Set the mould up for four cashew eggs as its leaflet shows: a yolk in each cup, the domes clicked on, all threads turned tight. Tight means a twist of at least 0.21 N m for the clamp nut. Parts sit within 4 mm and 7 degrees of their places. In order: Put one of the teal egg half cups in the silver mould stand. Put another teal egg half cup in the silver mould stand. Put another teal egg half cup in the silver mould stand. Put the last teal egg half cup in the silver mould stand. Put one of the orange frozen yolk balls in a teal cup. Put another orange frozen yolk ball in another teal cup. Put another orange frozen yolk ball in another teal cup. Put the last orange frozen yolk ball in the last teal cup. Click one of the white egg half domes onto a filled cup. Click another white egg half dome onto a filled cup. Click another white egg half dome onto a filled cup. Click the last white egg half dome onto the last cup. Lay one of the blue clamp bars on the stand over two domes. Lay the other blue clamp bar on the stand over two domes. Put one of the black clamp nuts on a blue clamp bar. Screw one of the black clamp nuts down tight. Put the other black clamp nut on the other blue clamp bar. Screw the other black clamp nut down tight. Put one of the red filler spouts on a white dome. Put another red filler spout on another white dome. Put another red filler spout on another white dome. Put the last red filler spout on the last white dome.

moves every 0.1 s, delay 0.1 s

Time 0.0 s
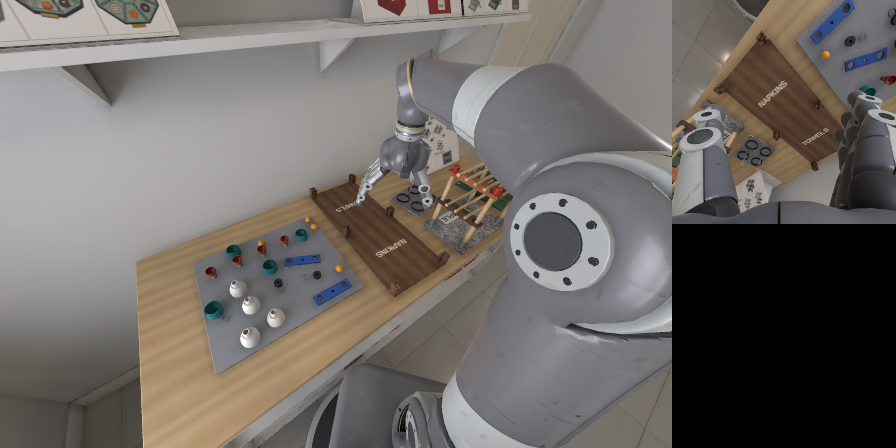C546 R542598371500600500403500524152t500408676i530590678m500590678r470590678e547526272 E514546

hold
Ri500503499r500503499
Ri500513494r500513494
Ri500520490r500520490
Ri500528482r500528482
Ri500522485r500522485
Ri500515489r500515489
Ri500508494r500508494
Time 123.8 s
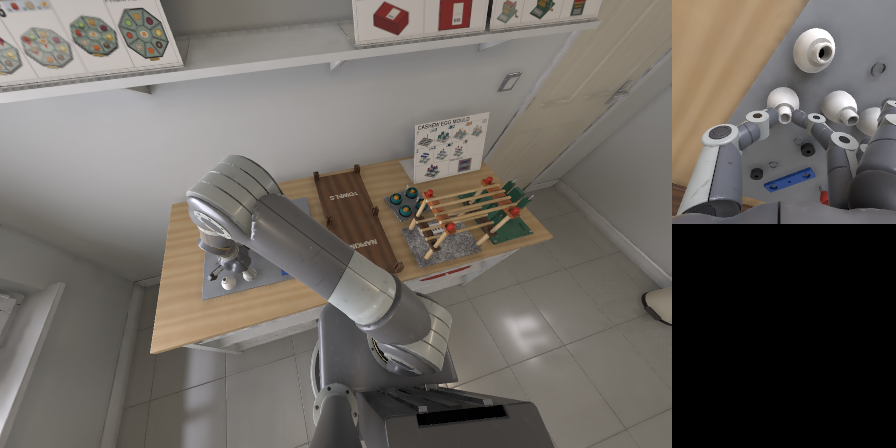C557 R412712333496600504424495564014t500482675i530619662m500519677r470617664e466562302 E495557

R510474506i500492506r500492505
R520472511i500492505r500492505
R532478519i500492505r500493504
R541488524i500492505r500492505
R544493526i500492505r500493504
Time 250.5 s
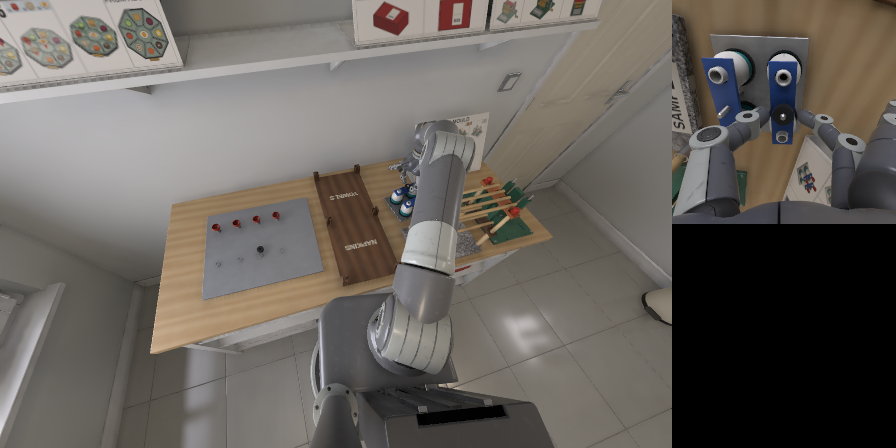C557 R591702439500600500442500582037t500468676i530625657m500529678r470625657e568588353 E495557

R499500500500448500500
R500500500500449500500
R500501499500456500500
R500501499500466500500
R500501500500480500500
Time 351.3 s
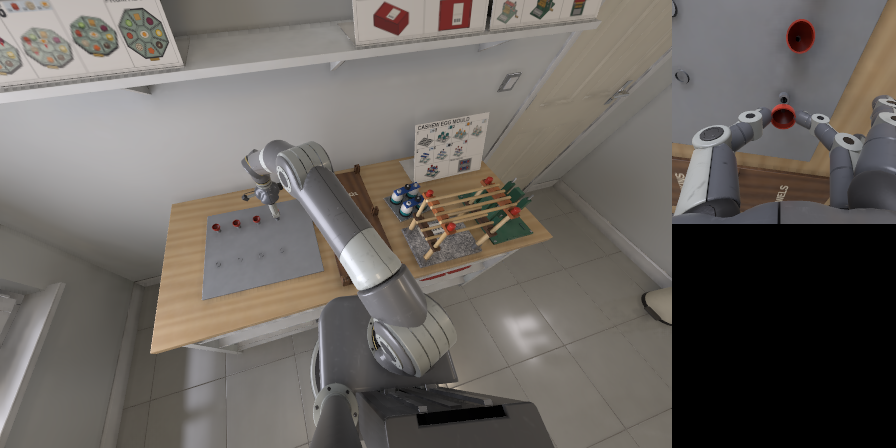C557 R433704405500600501460499592028t500472675i530612667m500524677r470609670e486582340 E495557

R540477509i500492505r500494503
R549486512
R552493512i500493504r500494504
R552497512r500494503
R552497512e531489508
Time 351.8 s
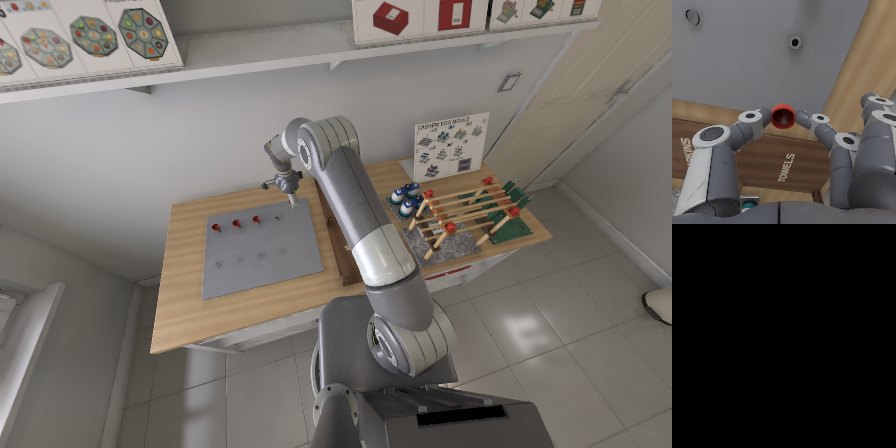C557 R459697411500600501460499592028t500472675i530601674m500523677r470602673e501570342 E495557

R553496512i500497501r500498501
R554496512r500497501
R553496512i500497501
R552497512i500496501
R553497512r500498501
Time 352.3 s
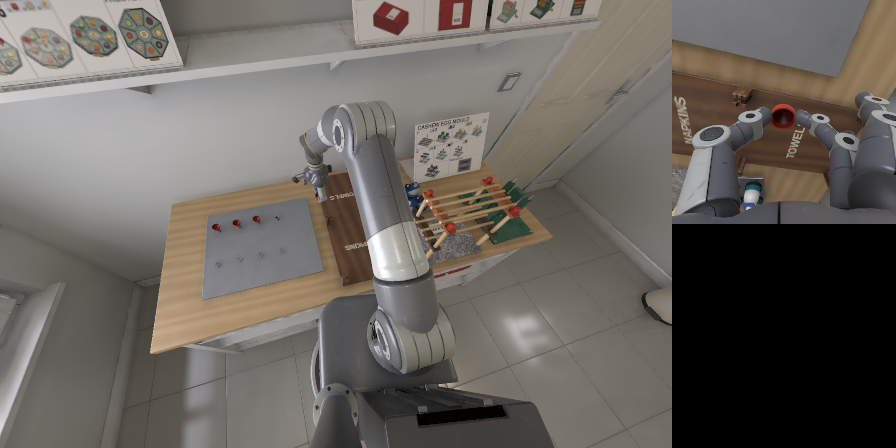C557 R488695418500600501460499592028t500472675i530597675m500523677r470596676e518565345 E495557

R553496512
R553496512
R552497512
R553497512
R553497512
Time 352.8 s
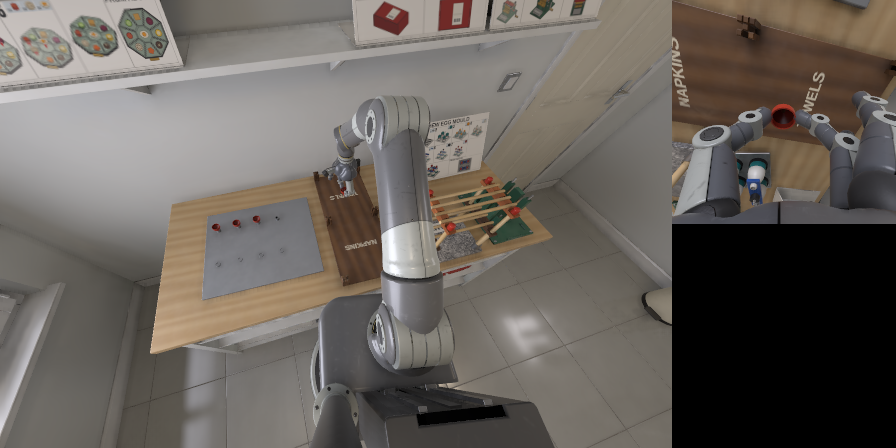C557 R518693424500600501460499592028t500472675i530594676m500523677r470595676e533564347 E495557

R553497512
R553497512
R553496512
R553496513
R552497512
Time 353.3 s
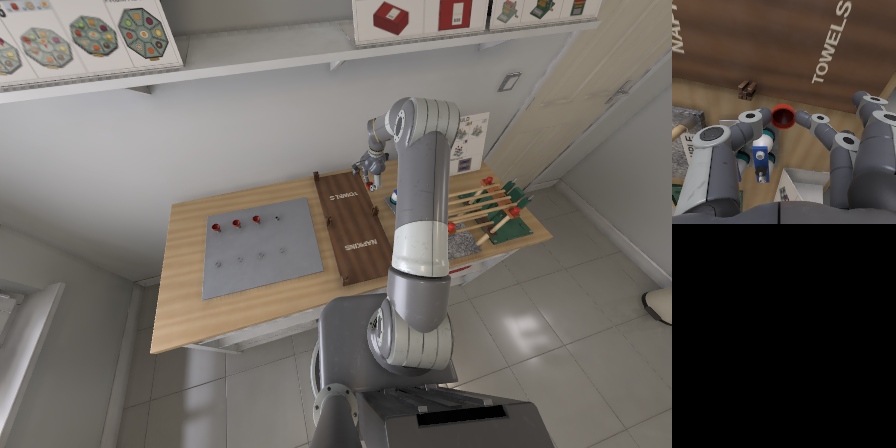C557 R547691431500600501460499592028t500472675i530594676m500523677r470595676e548567349 E495557

R552497512
R553496513
R553497512
R552497512
R552497512
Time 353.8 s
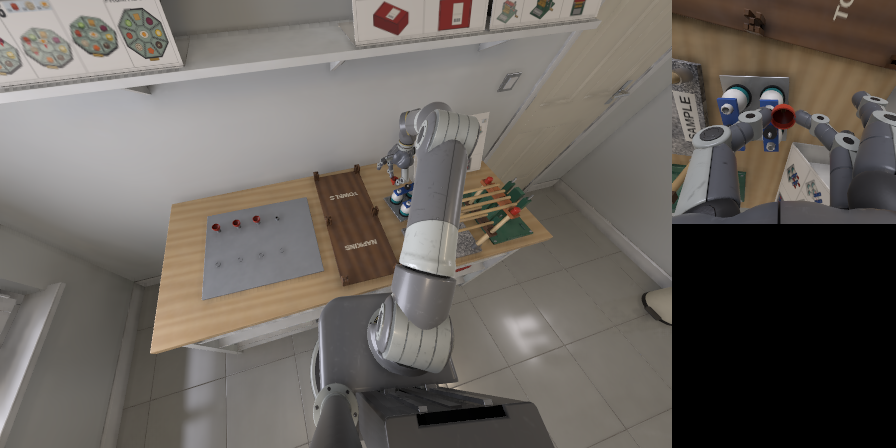C557 R577689438500600500460500592028t500472675i530594676m500523677r470595676e561576351 E495557

R552497512501500499500
R549498511
R539501509
R527505506
R514504503
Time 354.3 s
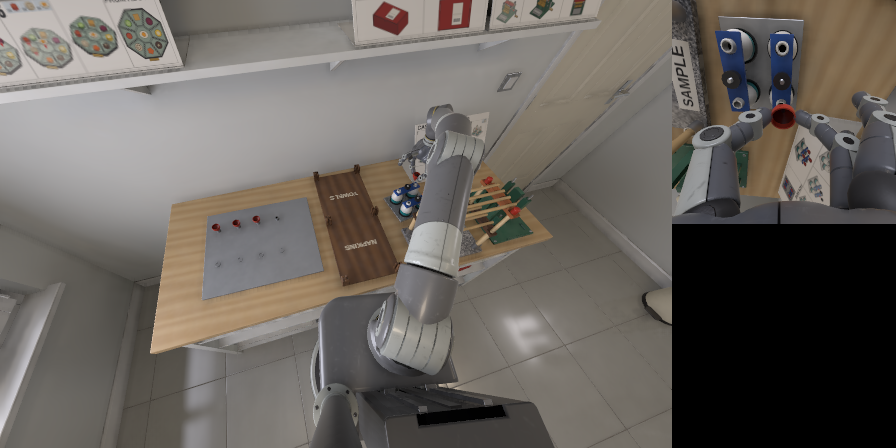C557 R600689443500600501460499592028t500472675i530594676m500523677r470595676e571590353 E495557

hold
hold
R499500500
hold
hold
R500507500
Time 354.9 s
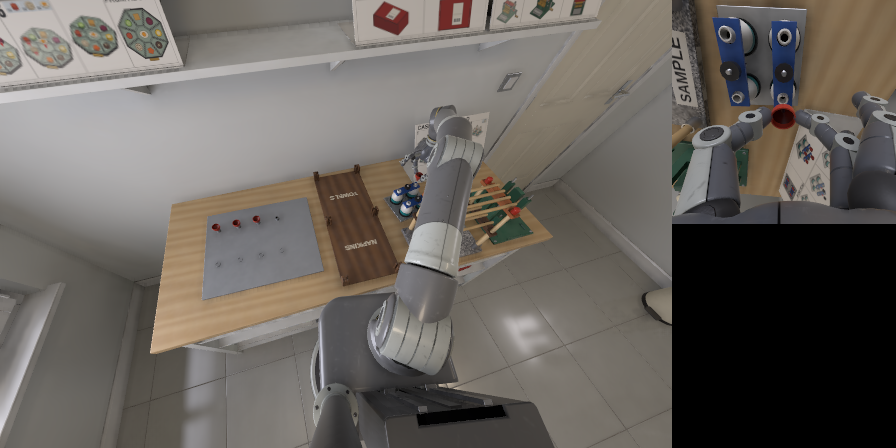C557 R601690443500600501460499592028t500472675i530594676m500523677r470595676e572591353 E495557

R500515501
R500520501500500501500
R500518500
R500513499
R500507500
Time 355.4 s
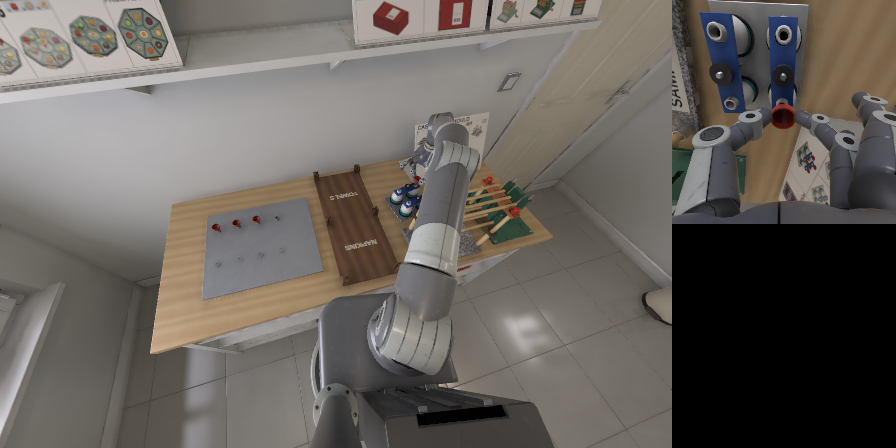C557 R601698443499600501460499592028t500472675i530594676m500523677r470595676e572596354 E495557

R500505501
R500505500
hold
hold
R500500500t500507498m500491497
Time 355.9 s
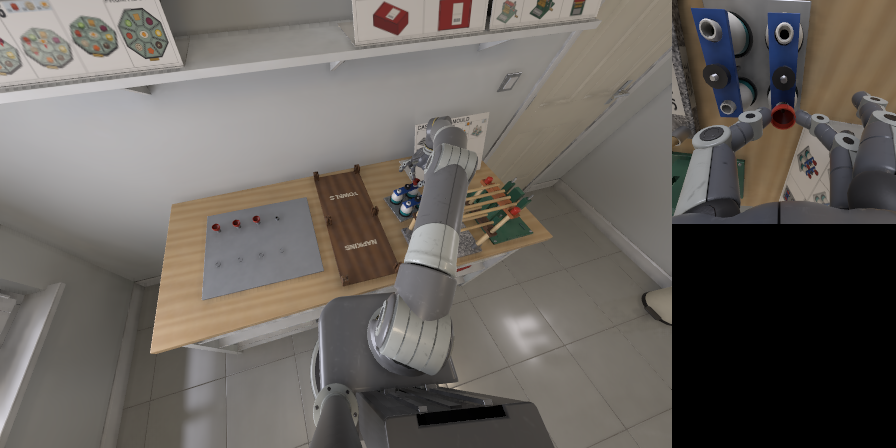C557 R601700444500600501460499592028t500472675i530594676m500523677r470595676e572597354 E495557

Rt500502499m500497499
R500499500t500499500m500501500
R500497500t500498500m500502500
R499489500t500497500m500503500
R496481499t500496500m500504500
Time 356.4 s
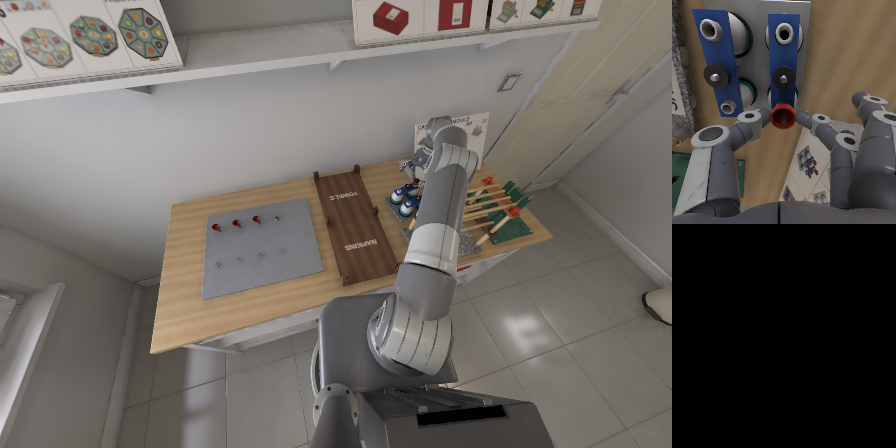C557 R601699443499600501460499592032t500471675i530594676m500526678r470595676e572596354 E495557

R482480496t500494500i500514493m500507500r500514492
R465484492i500520489r500522487
R453491489r500523486
R448498487i500517488r500516489
R447502487499500500500r500510492
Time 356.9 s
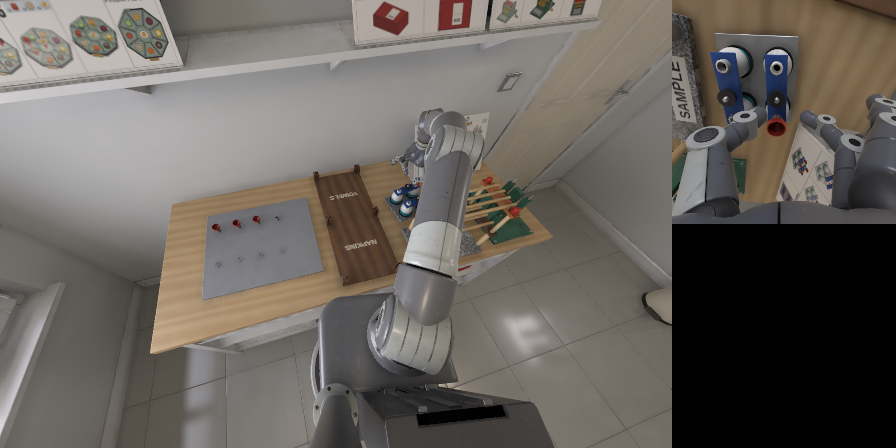C557 R585691440500600502460498592044t500465675i530613666m500533678r470617664e564578351 E495557

R447502488i500509493
R446502488i500505496r500504496
R446501487i500503497
R448501487e479487497
R448502488i500501499r500504496
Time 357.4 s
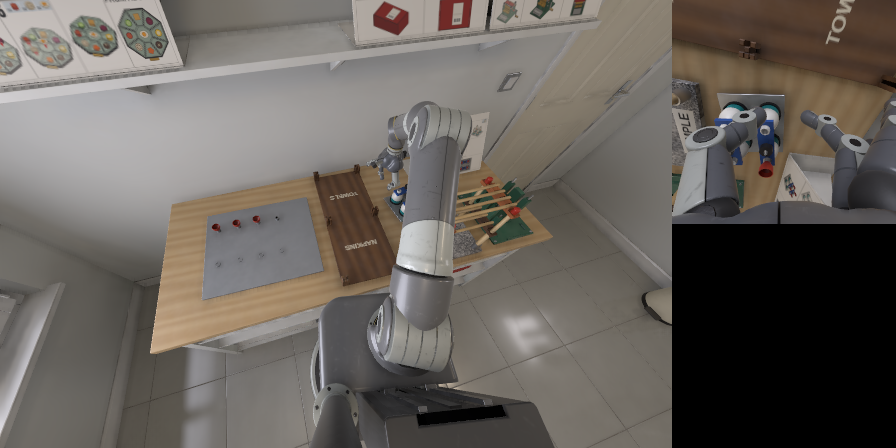C557 R555692433500600501460499592045t500464675i530623658m500533678r470621660e550568349 E495557

R447502488
R446502488i500501500
R447502487
R448502487
R448501488
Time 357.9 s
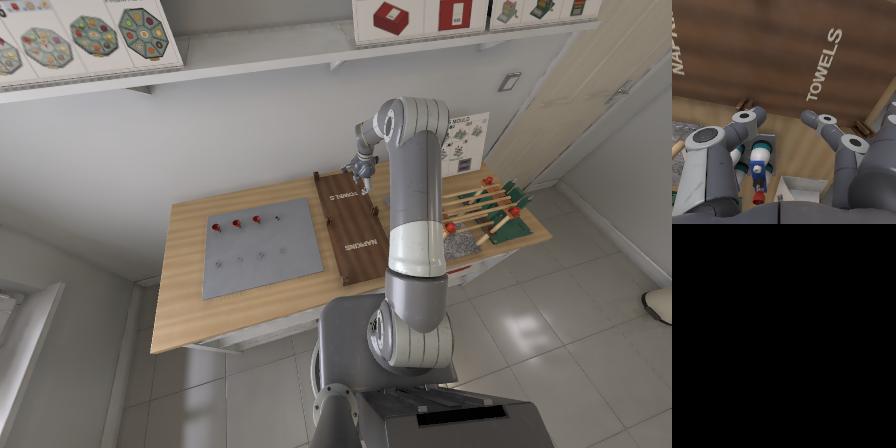C557 R525694426500600501460499592045t500464675i530625656m500533678r470621660e536564347 E495557

R447501487
R447502487
R447502488
R447502488
R446502487
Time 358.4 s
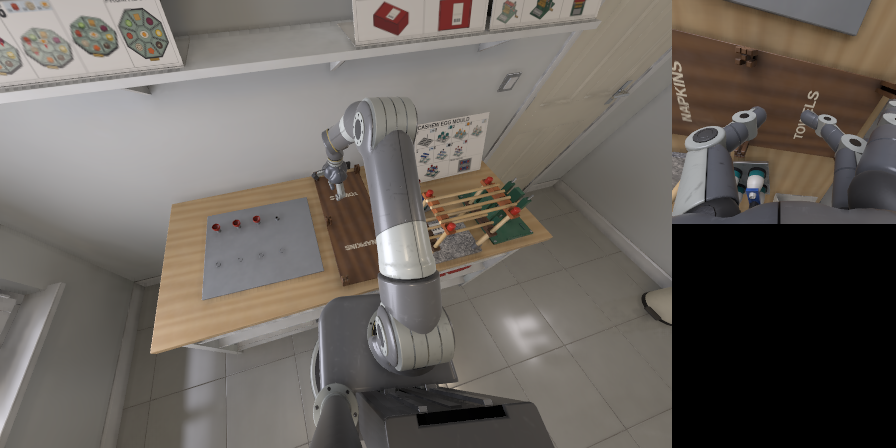C557 R495694419500600501460499592045t500464675i530625657m500533678r470621660e520564345 E495557

R446502487
R447501488
R448502488
R447502488
R447502487
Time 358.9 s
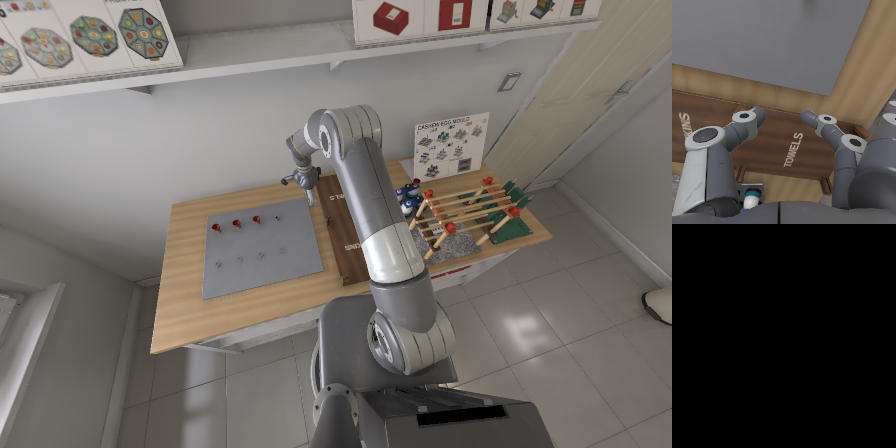C557 R466696412500600501460500592045t500464675i530625657m500533678r470621660e504569342 E495557

R447501487
R447502487
R447502488
R447502488
R447502488
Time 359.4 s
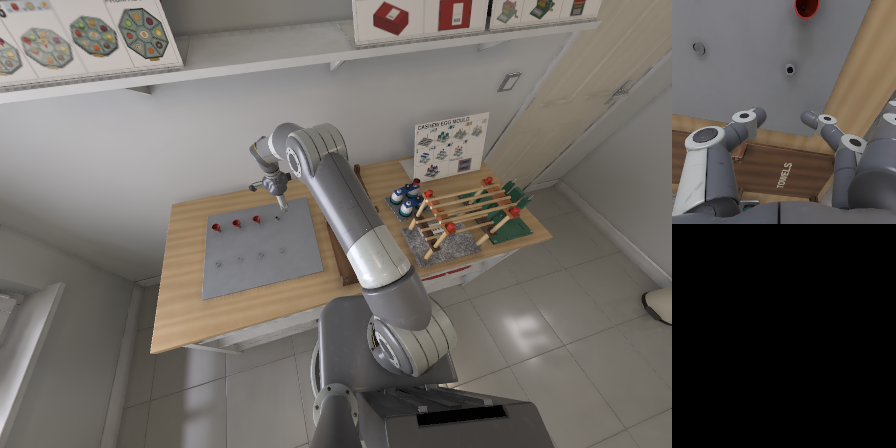C557 R436697405500600500460500592045t500464675i530625657m500533678r470621660e488578339 E495557

R448502487500500500500
R451502488
R461505491
R473508494
R486506497
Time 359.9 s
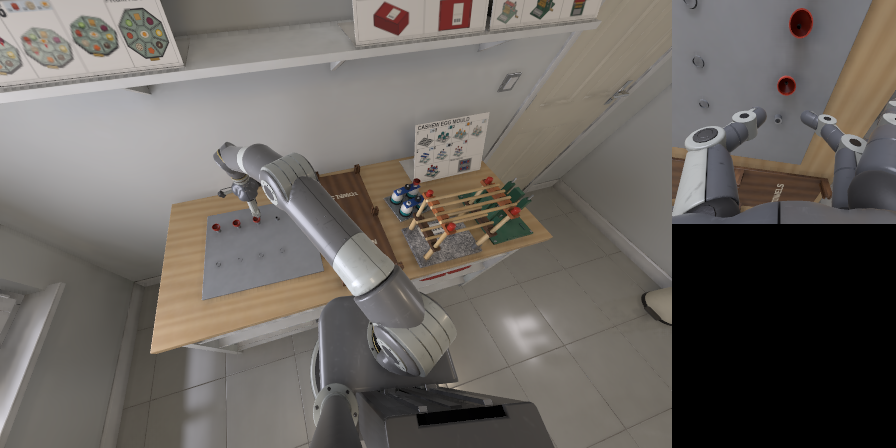C557 R411699399501600500460500592045t500464675i530625657m500533678r470621660e475593335 E495557

hold
hold
hold
R501506500
R500514500
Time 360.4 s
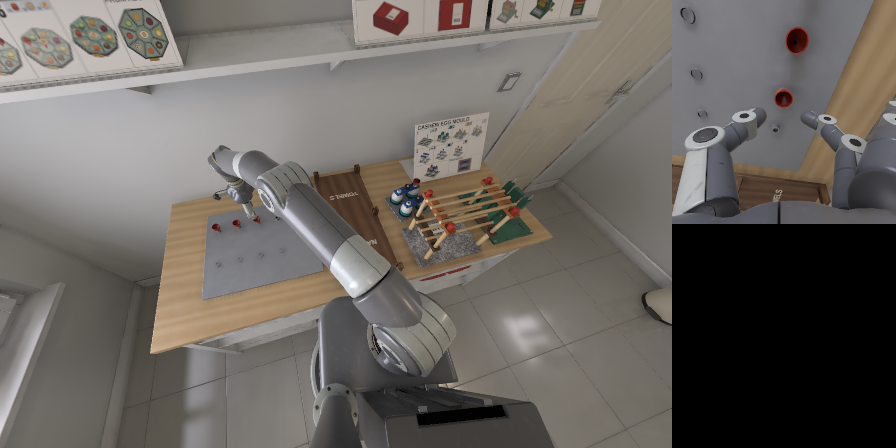C557 R408700399500600501460500592045t500464675i530625657m500533678r470621660e474594335 E495557

R500520500
R500522500
R501523500
R500522500
R500518500
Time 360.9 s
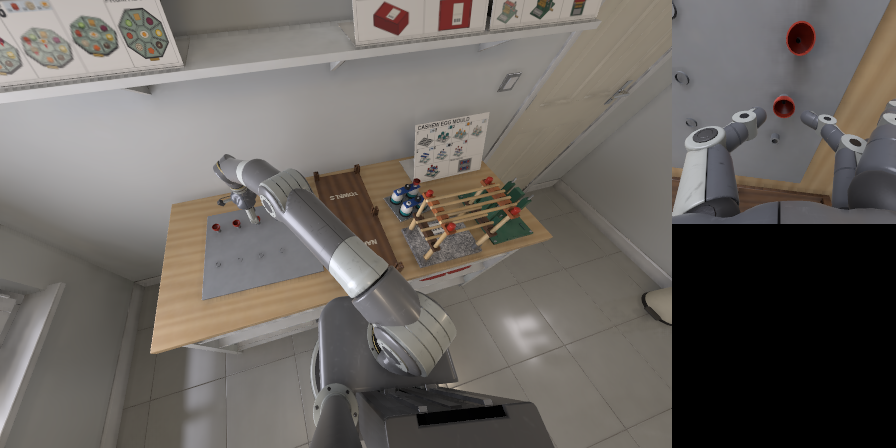C557 R408711399500600500460500592045t500464675i530625657m500533678r470621660e473603336 E495557

R500512500
R501506500
hold
hold
hold
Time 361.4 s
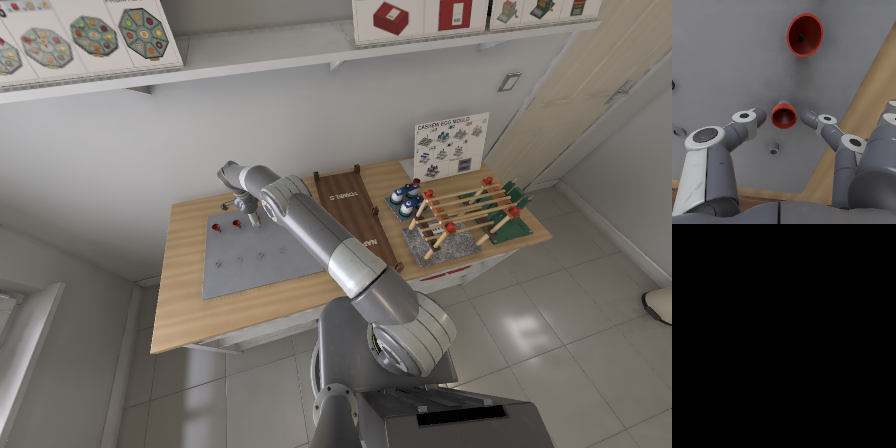C557 R408716399500600500460500592045t500464675i530625657m500533678r470621660e472605336 E495557

Rt500504501m500496501r500503497
hold
Rm500496500
Rt500505500m500495500
Rt500506500m500494500
Rt500506500
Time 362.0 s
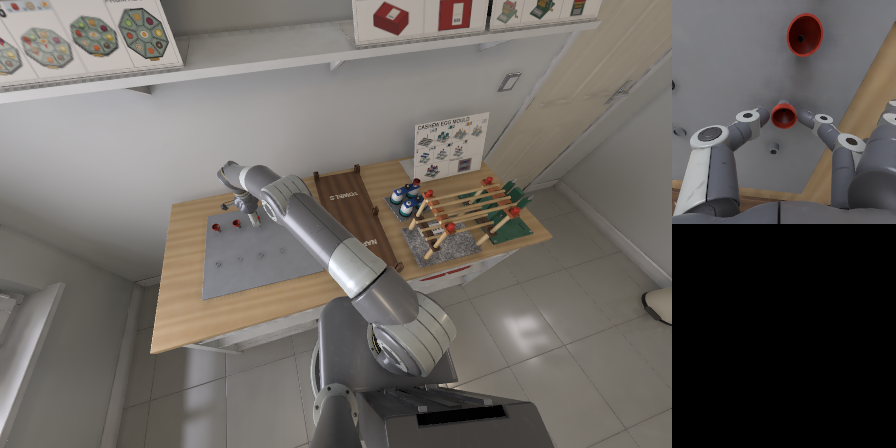C557 R408716399500600500460500592033t500470676i530625657m500527678r470620661e472605336 E495557

Rt500506500m500495500
Rt500502499m500496499
R500500500t500505498i500497502m500490497r500502498
Rt500508497i500493506m500485495r500497502
R500495500t500509497i500492507m500484494r500494505
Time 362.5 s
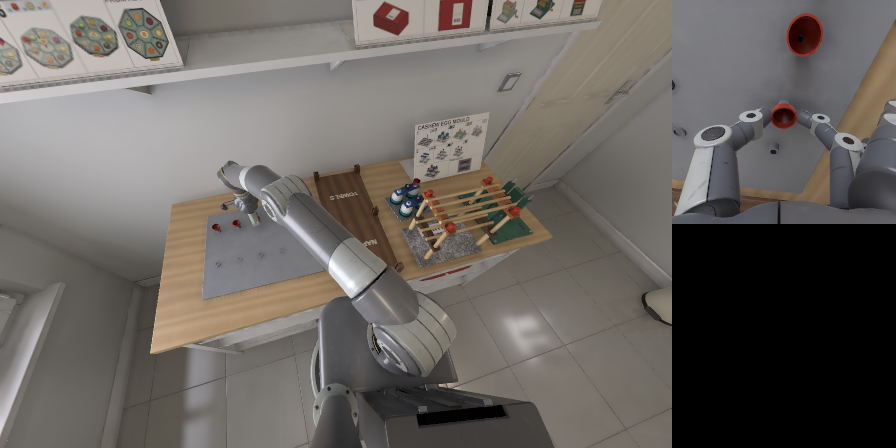C557 R408716399500600500460500592028t500473676i530622659m500524678r470618663e472605336 E495557

R500487500t500510497i500492506m500484495r500493505
R502477500i500492506r500495503
R507468501i500492506r500496503
R517466503500502500500i500492505r500494504
R531471504499503500500i500492505m500485495r500493504
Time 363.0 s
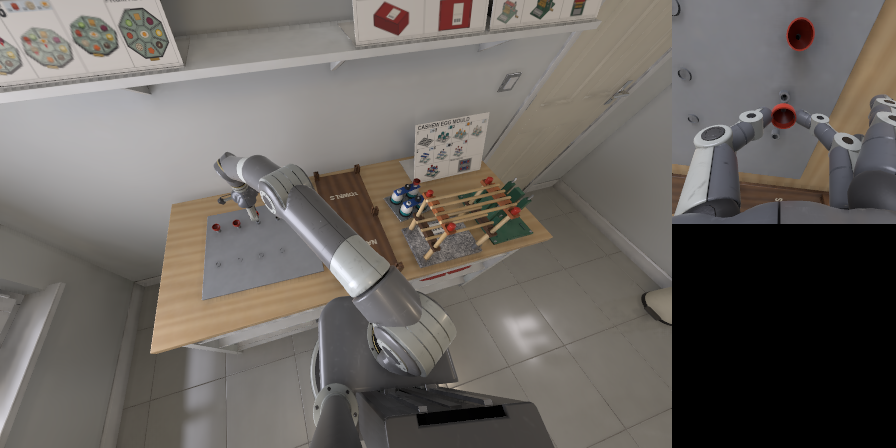C557 R412703399500600501461499592027t500473676i530610669m500524678r470610669e476592335 E495557

R543480505499504500500r500497502
R550490506500505500500i500494503r500498501
R552496506500505499500i500494503r500497502e529471507
R551497507499505499500i500494503r500498501e528477507
R552497507499505499500i500494503r500498501e526479505
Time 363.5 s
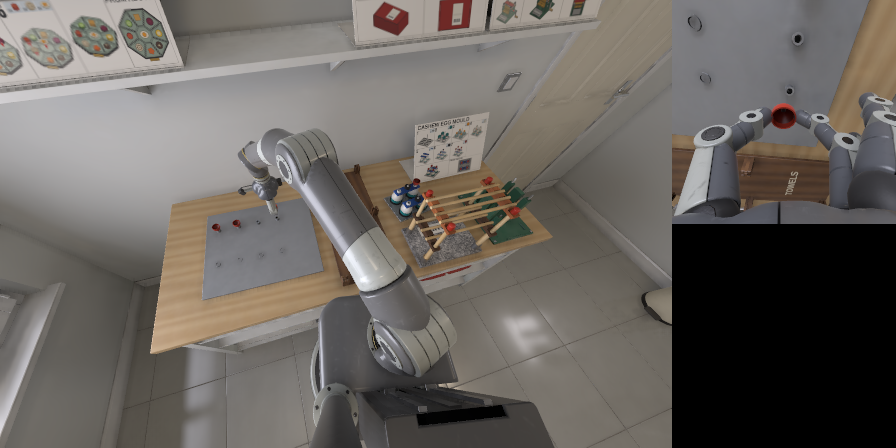C557 R438697403500600501470499595027t500473676i530600674m500524678r470603673e490573338 E495557

R552497506499505500500
R552497506500506500500
R552497507500506499500i500497501r500498501
R552497507499505499500
R552497507499505500500
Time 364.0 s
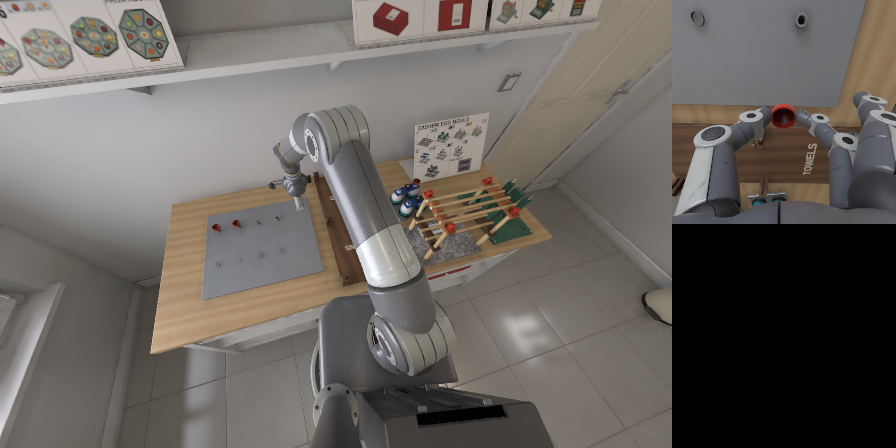C557 R467696406500600501480499598027t500473676i530595676m500524678r470601674e505564340 E495557

R552497507500505500500
R552497507500505499500
R551497506500505499500
R551497507500505500500
R552497506499505500500
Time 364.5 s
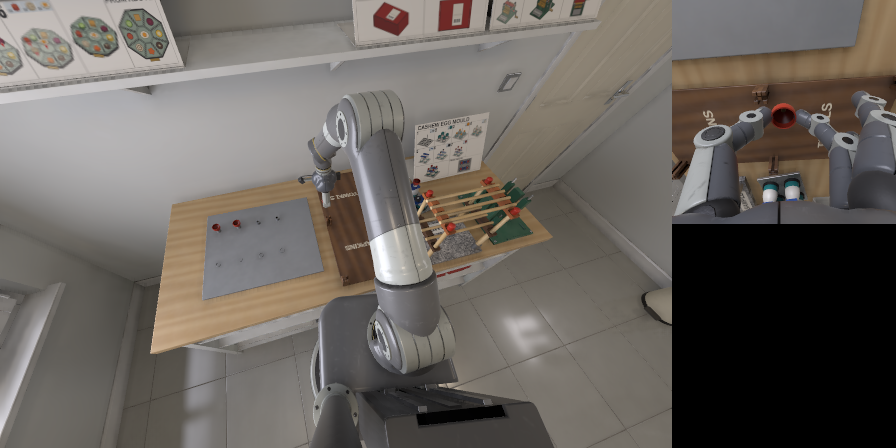C557 R496694410500600501489499599027t500473676i530594676m500524678r470601674e520558341 E495557

R553498506499505500500
R552497507500506499500
R551497507500506499500
R551497507500505500500
R552498507500505500500
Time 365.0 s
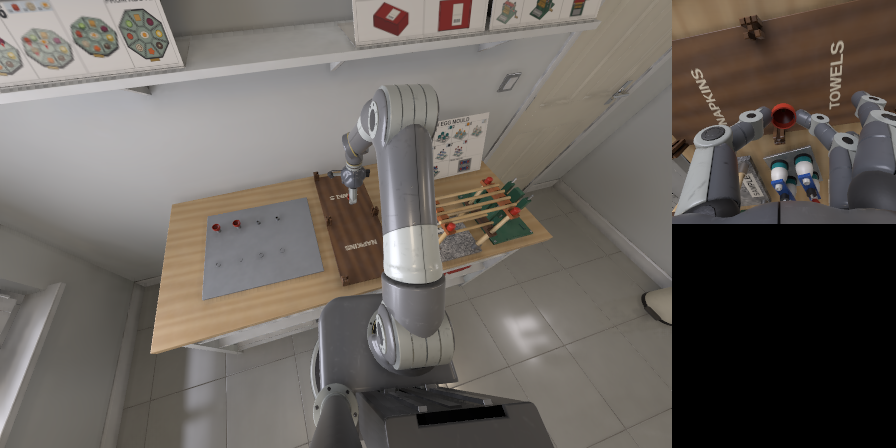C557 R525693414500600500500500600027t500473676i530594676m500524678r470601674e534556342 E495557

R552497507500505500500
R552497506500505500500
R552498506500505500500
R552498507500505499500
R552497507500505499500
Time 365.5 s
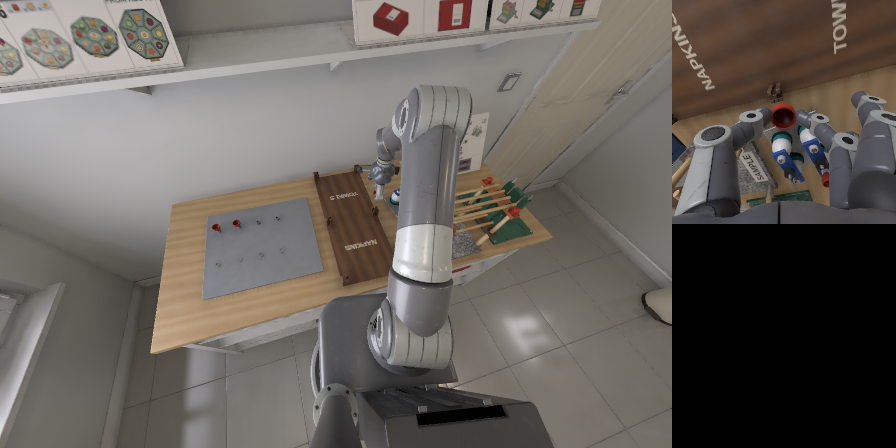C557 R554691417501600500509500600027t500473676i530594676m500524678r470601674e547558342 E495557

R551497507501505500500
R551497506501505500500
R552497506500506500500
R552497507500506500500
R552498507500505500500
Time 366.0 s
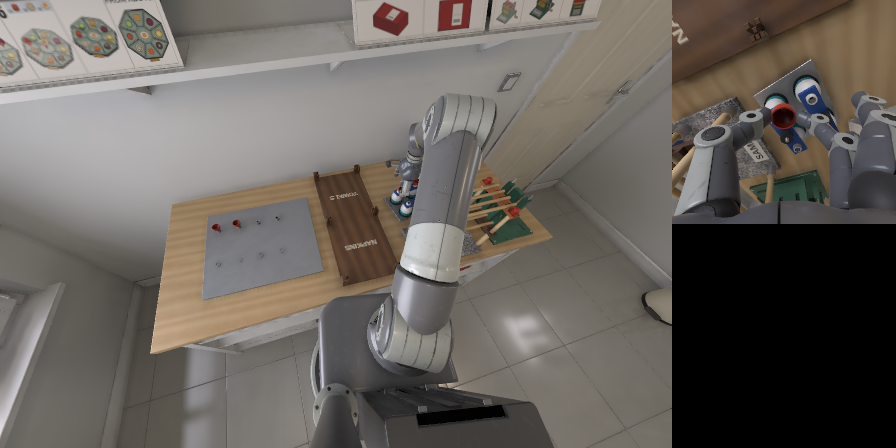C557 R583690421500600500520500598027t500473676i530594676m500524678r470601674e560563344 E495557

R552497506501505499500
R551497506501505499500
R544500506500504500500
R533505504500503500500
R520506502
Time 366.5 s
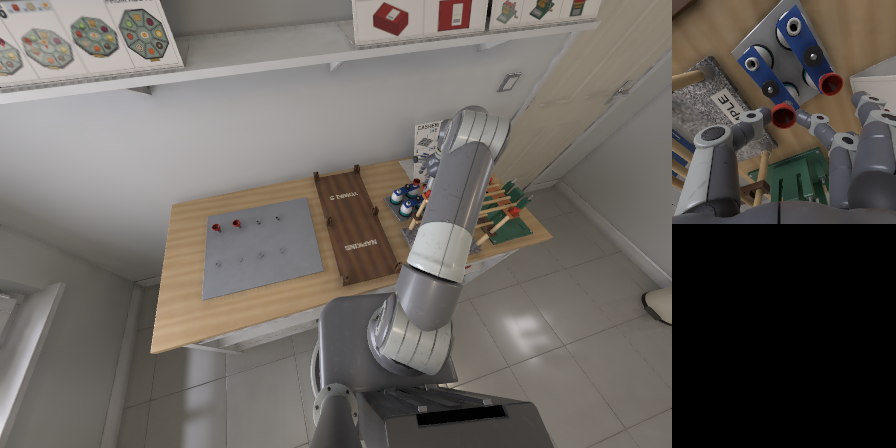C557 R608690424500600500528500596027t500473676i530594676m500524678r470601674e572573345 E495557

R508502501501501499500
hold
hold
hold
hold
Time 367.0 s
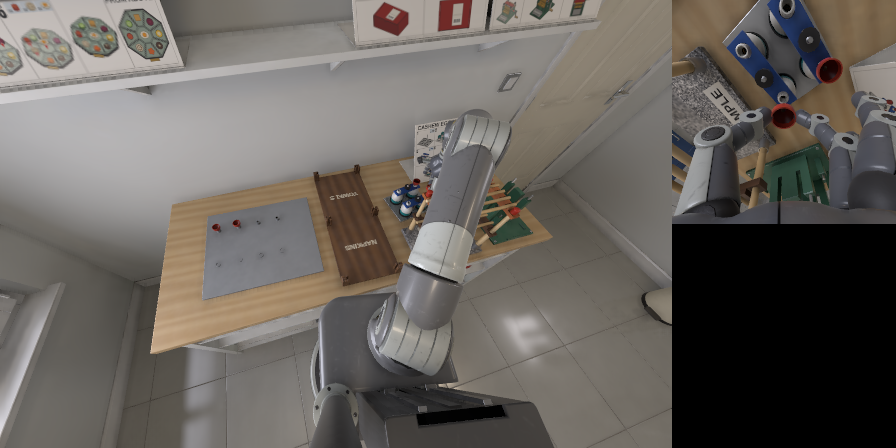C557 R610690424501600501528499596027t500473676i530594676m500524678r470601674e573573345 E495557

hold
R499500499
hold
hold
hold
R500507500
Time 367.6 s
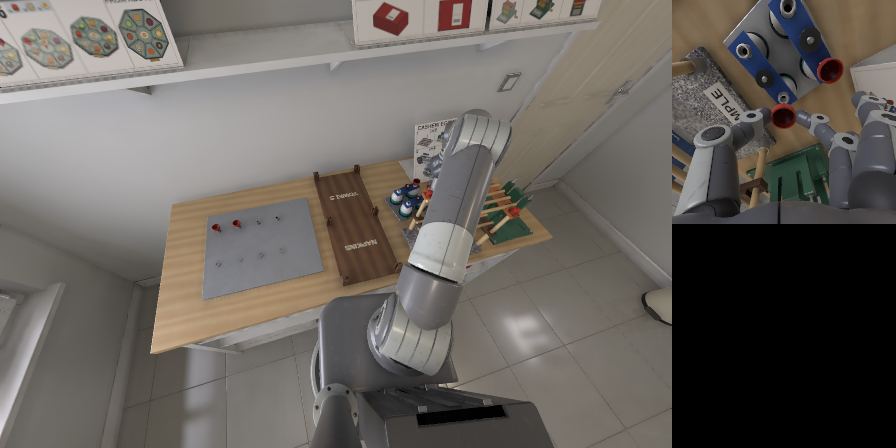C557 R610691424501600501528499596027t500473676i530594676m500524678r470601674e573573345 E495557

R500514500
R500518500
R500517500501500500500
R500512500
R500508500
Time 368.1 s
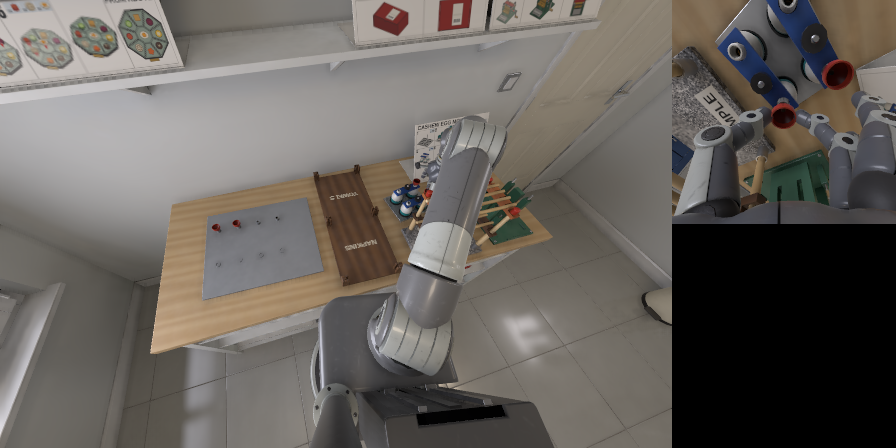C557 R610699424501600502528498596027t500473676i530594676m500524678r470601674e574577347 E495557

R500506500
R500504500
hold
hold
Rt500505499m500492498r500499500
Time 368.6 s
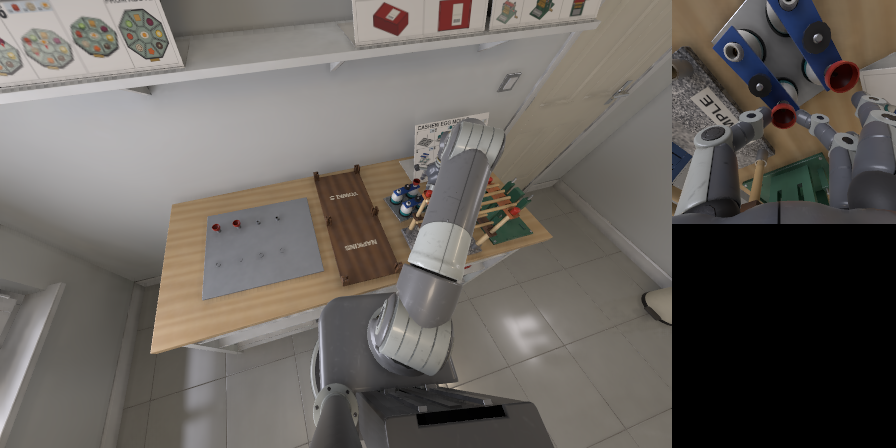C557 R610700424501600502528498596027t500473676i530594676m500524678r470601674e574578348 E495557

Rt500499500m500499500r500501500
R500499500t500498500m500501500r500501500
R500497500t500497500m500503500
R499489500t500496500m500504500r500499500
R496482499t500492500i500509496m500509500r500506496
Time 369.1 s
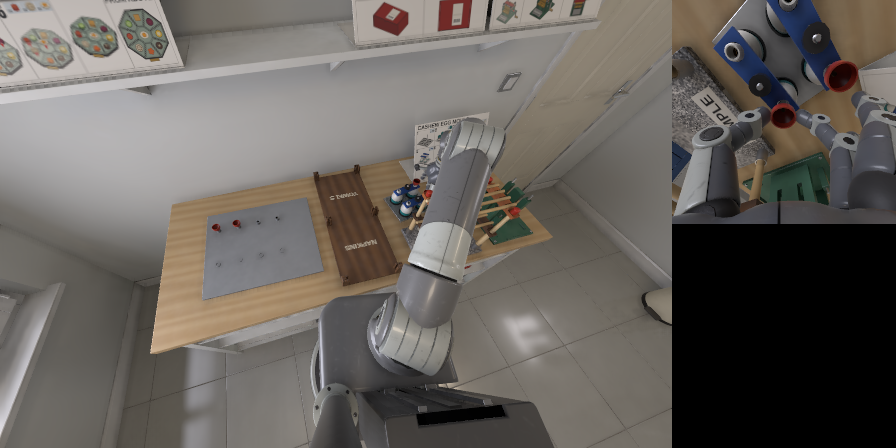C557 R610698424501600502528498596034t500470676i530594676m500527678r470601674e573577347 E495557

R483480497t500494500i500519490m500507500r500515490
R468483495500501501500t500496500i500520489r500518488
R455491494i500516489r500515488
R450499493i500511492r500509493
R448502493499500501500i500505496r500506494
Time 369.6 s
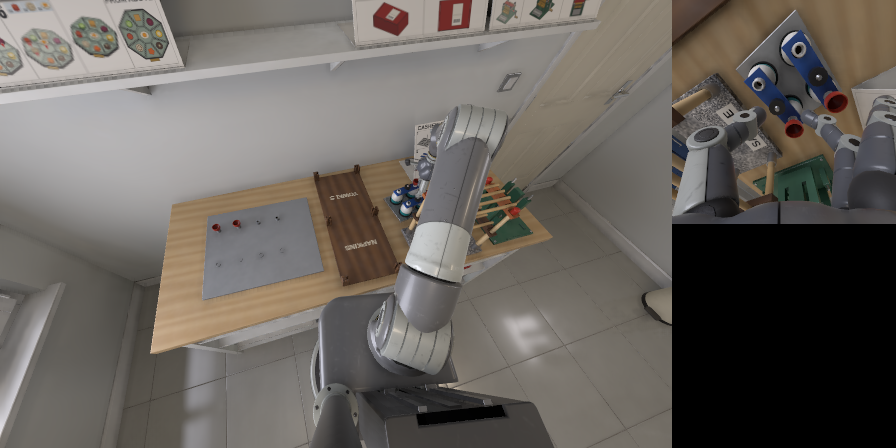C557 R592692422501600502529497596046t500464676i530615665m500534679r470620661e564565344 E495557

R448501492499501502500r500504496
R448501492i500505496
R447502492500500501500i500505495r500505496
R447502493500501501500i500505496r500505496
R449501493500501501500i500505496
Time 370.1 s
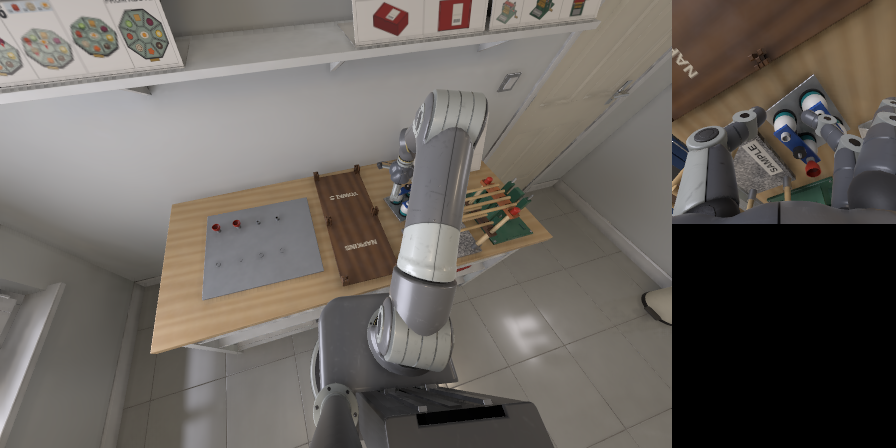C557 R562693417499600502531498595046t500464676i530621661m500534679r470622660e550558343 E495557

R449501492r500503497
R448501492500500502500i500502498
R447501493500501502500
R448502493e479497497
R448502492500500501500
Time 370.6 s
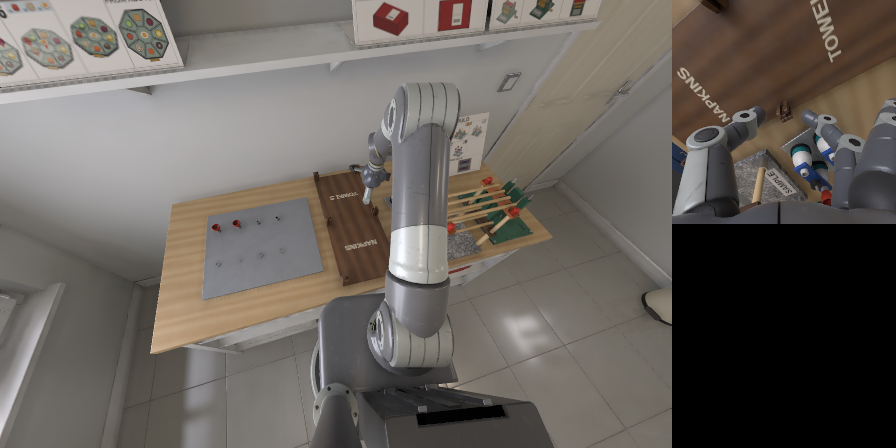C557 R533693413497600503532499595046t500464676i530623659m500534679r470624657e537555341 E495557

R448501492
R448501492500501501500
R448502493500501502500
R448502493
R449501493
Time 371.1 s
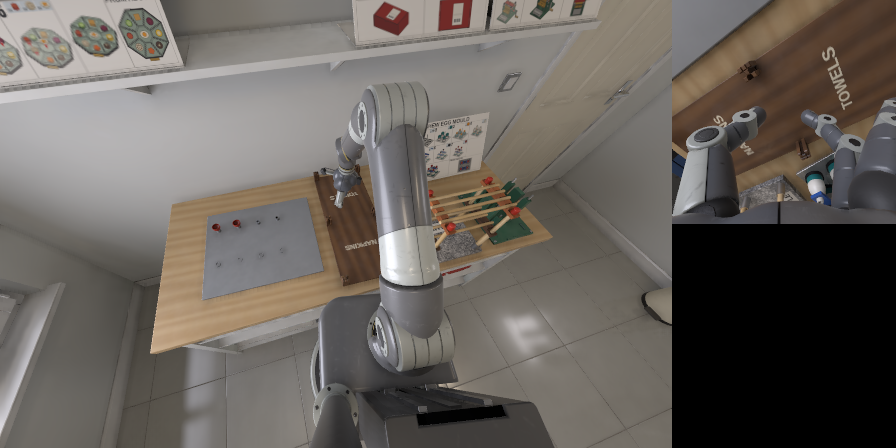C557 R504694409495600503533499594046t500464676i530623659m500534679r470625657e522555339 E495557

R448501492501501501500
R448501492
R448501492500501501500
R448502493500500502500
R448502493
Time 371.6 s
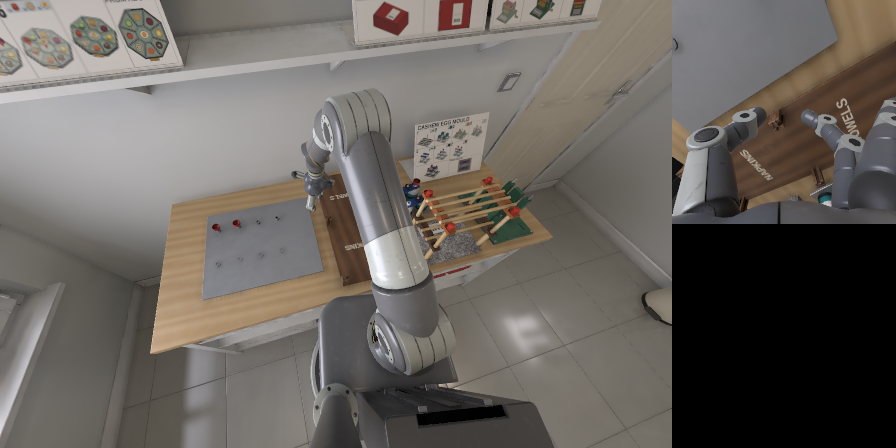C557 R475695405493600503534499594046t500464676i530623659m500534679r470625657e508558337 E495557

R449501492501501501500
R448501492501501501500
R448501492
R448502492500500502500
R448502493
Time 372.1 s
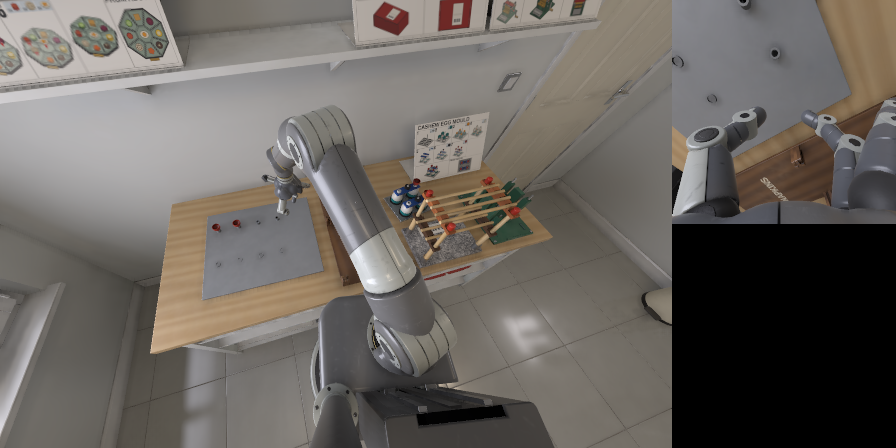C557 R445696401491600504535500594046t500464676i530623659m500534679r470625657e493564333 E495557

R449502493501501501500
R448501492501501501500
R448501492
R449501493501500502500
R449502493501501502500
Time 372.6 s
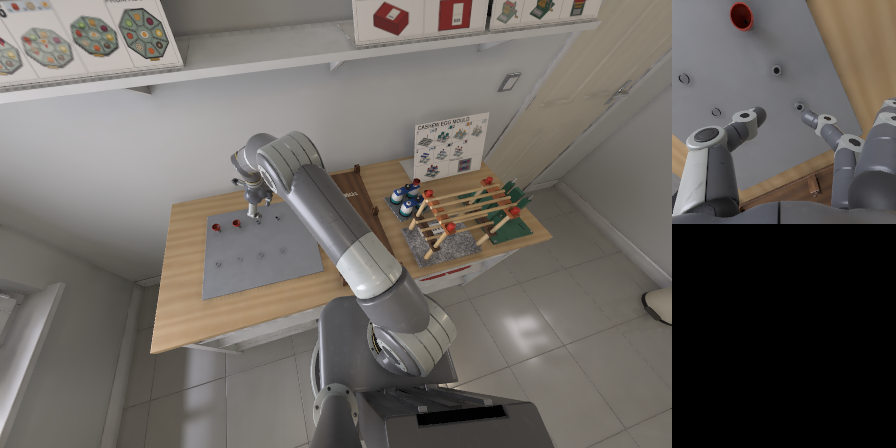C557 R416697397490599505536499593046t500464676i530623659m500534679r470625657e478576330 E495557

R448502492
R447502492500500502500
R450502493
R461505495501501501500
R474507497501501501500
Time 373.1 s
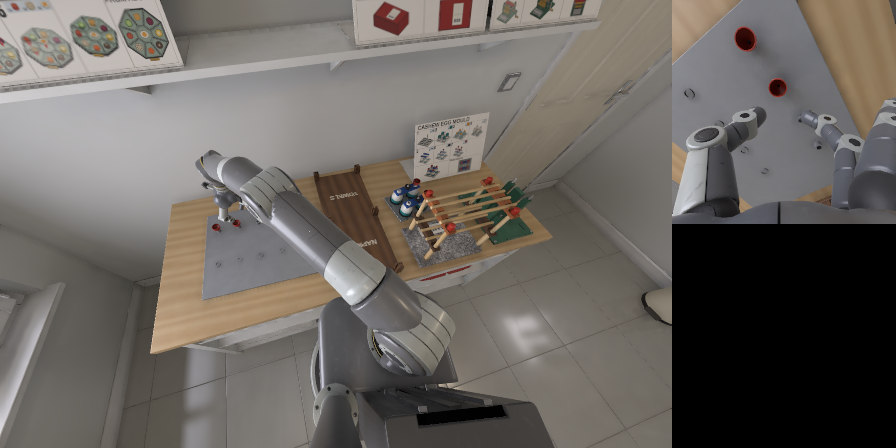C557 R390698393489599505538500593046t500464676i530623659m500534679r470625657e466596326 E495557

R487505498
R496502500
hold
hold
R500506500
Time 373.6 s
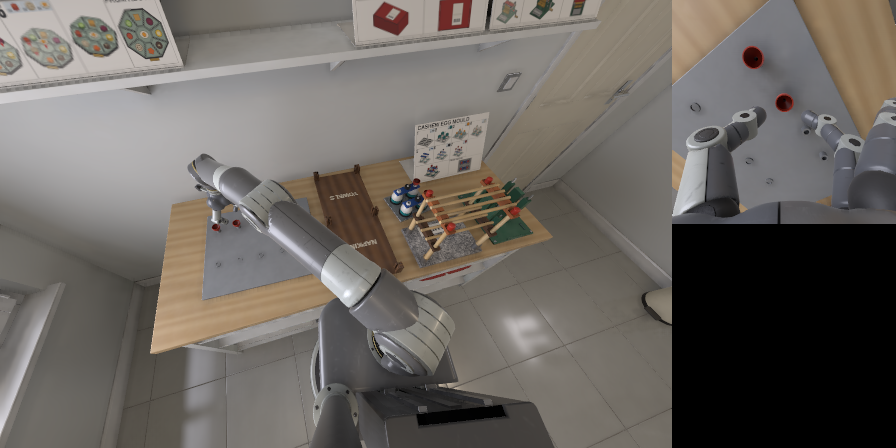C557 R386700392488599505538500592046t500464676i530623659m500534679r470625657e464600326 E495557

R501513501
R501520501
R500522501
R500523500
R500521501
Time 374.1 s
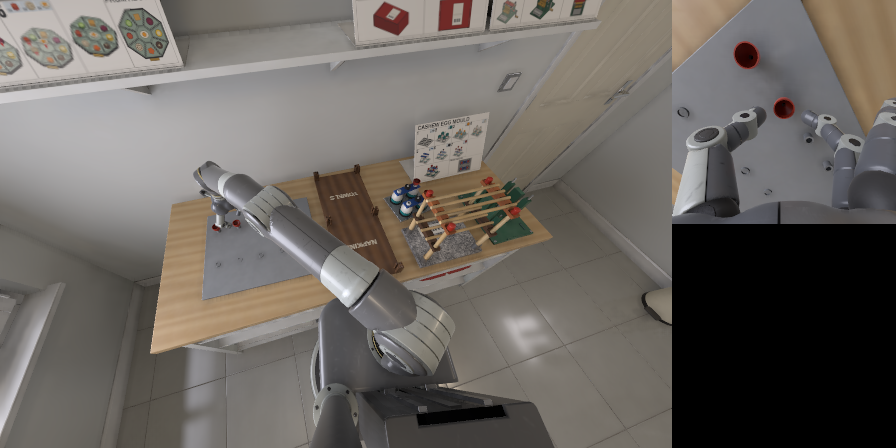C557 R386710393488599505538500592046t500464676i530623659m500534679r470625657e464608327 E495557

R500517500
R500513500
R500506500
R501502500
hold
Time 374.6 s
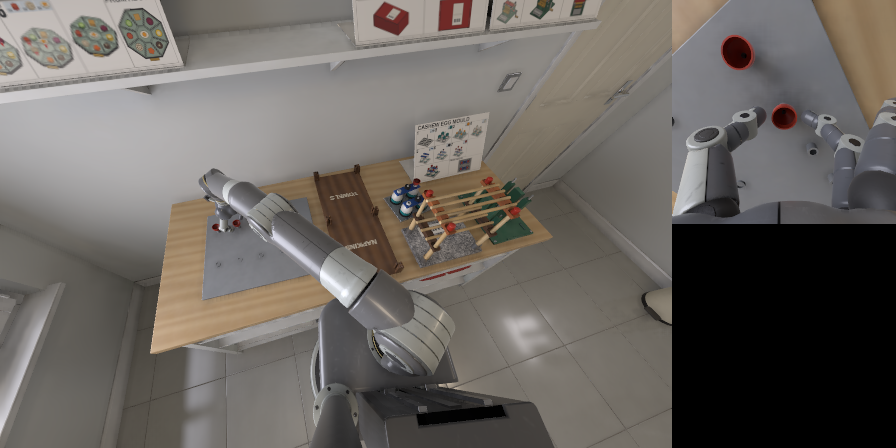C557 R386716393488599505538500592046t500464676i530623659m500534679r470625657e464613328 E495557

hold
Rt500505500i500502498m500495500
Rt500506500m500494500
Rm500494500
Rt500506500m500494500
Rt500506500m500494500
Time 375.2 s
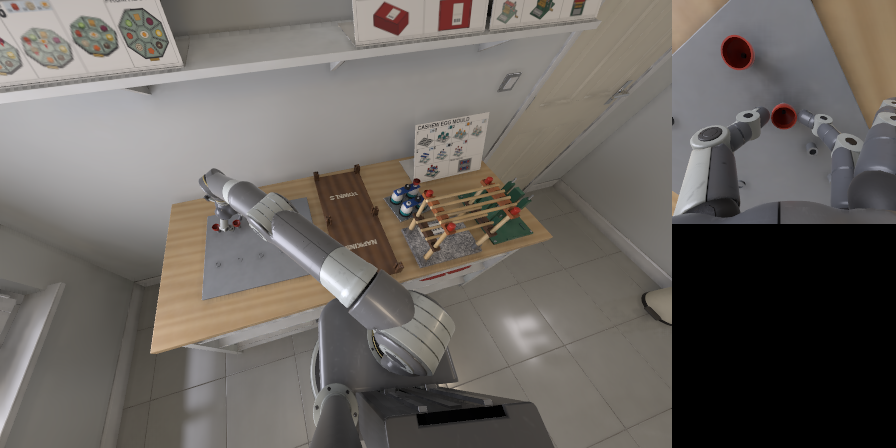C557 R386716393488599505538500592034t500470676i530622660m500527679r470625657e464613328 E495557

Rt500506500m500494500
Rt500501499m500497499
Rt500504498i500501499m500492497r500498502
Rt500508497i500497502m500486495r500493506
Rt500510497i500493505m500484495
